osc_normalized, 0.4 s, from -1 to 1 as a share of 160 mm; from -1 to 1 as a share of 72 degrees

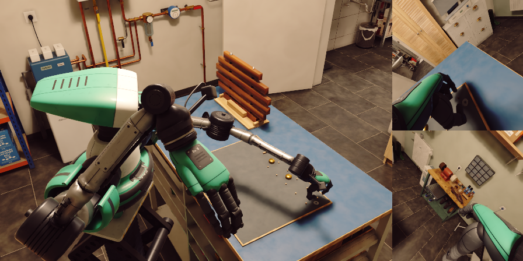R 431 -321 594, 0 0 -100, 88 -48 0, 96, tips 15 -12 123, 21 106 124, 4 106 125, -13 107 122, -28 104 102. L 672 311 46, 2 0 -100, -73 -69 -1, 18, tips 17 -24 107, 17 -70 108, 6 -44 74, -10 -40 66, -21 -39 60. Base. Camera 559 -762 1096, -26 77 -58, 95 29 -5

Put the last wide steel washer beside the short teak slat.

[0.000, 0.000, 0.000, 0.000, 0.000, 0.000, -1.00, 0.000, 0.000, 0.000, 0.000, 0.000, 0.000, 0.000, 0.000, 0.000, 0.000, 0.000, 0.000, 0.000, 0.000, 0.000, -0.003, 0.000, -0.032, 0.000, 0.003, -0.001, 0.63, 0.000, 0.000, 0.000, 0.000, 0.000, 0.000, 0.000, 0.000, 0.000, 0.000, 0.000, 0.000, 0.000, 0.000, 0.000, 0.000, 0.000, 0.000]
